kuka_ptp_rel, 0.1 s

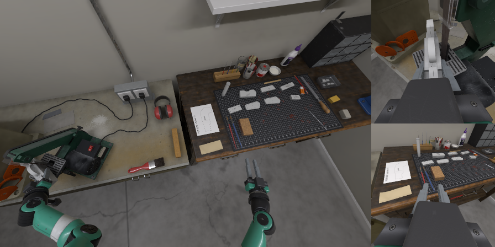R joints 31 -18 104 49 -35 -57, 364 -293 1004, 90 -3 -44, -3 -100 0, 24. L joints 80 11 77 26 -39 -33, 157 688 983, 41 70 -59, 86 -51 0, 37. Torso joints 623. Base. Camera 255 8 1674, 36 5 -93, 15 -99 0

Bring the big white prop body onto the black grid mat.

L: PTP_REL {A1 0.85, A2 -1.02, A3 2.19, A4 0.65, A5 -1.12, A6 -0.60}
L: GRIP(27.3)
